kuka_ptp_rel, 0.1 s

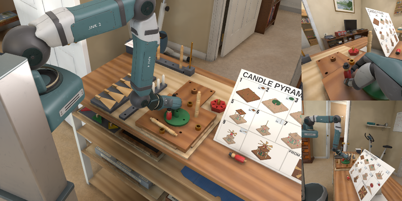R joints 35 76 112 -63 59, 504 -267 48, 69 15 -71, 20 -98 0, 8, tips 16 30 124, 16 62 126, 7 43 68. Torso joints 810. Base. Camera -418 -545 843, 72 30 -63, 38 -92 -1

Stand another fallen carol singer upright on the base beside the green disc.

PTP_REL {A1 0.00, A2 0.17, A3 -0.16, A4 -0.02, A5 0.00}
GRIP(0.0)
